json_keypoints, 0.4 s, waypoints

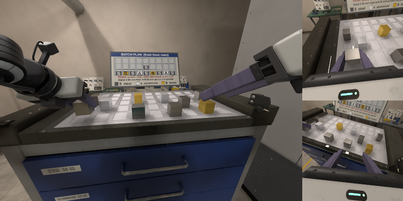R 437 -173 374, 76 31 -57, 38 -93 0, 82. L 526 267 302, 79 9 -60, 15 -99 6, 50. Base. Head 2 19. Camera 164 3 447, 95 3 -33, 3 -100 0
{"right": {"points": [346.2, -209.7, 442.5, 418.1, -125.5, 373.7, 456.3, -219.7, 373.5]}, "left": {"points": [430.7, 256.0, 373.6, 531.4, 232.2, 303.6, 520.7, 301.1, 299.5]}, "base": [0.0, 0.0, 0.000], "head": [0.028, 0.331]}

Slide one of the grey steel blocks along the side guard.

{"right": {"points": [345.8, -210.5, 442.7, 417.5, -126.3, 373.8, 455.8, -220.4, 373.6]}, "left": {"points": [426.6, 277.7, 353.2, 527.3, 257.6, 284.1, 518.1, 316.6, 279.5]}, "base": [-0.2, 0.0, 0.000], "head": [0.026, 0.332]}
